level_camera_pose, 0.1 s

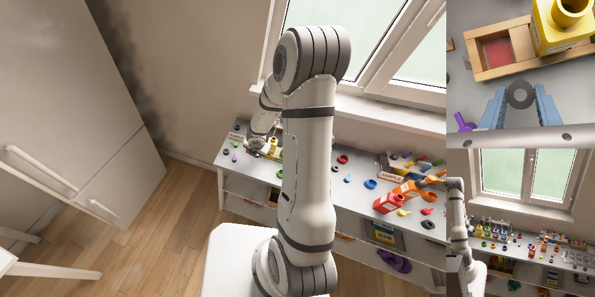R 163 689 512, 18 94 29, 86 0 -52, 33. Base. Camera 750, 0 79 62, 100 0 0
R541672378518594529586500448033 B500500500

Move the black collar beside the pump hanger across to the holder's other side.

R541678371518594529585500448001
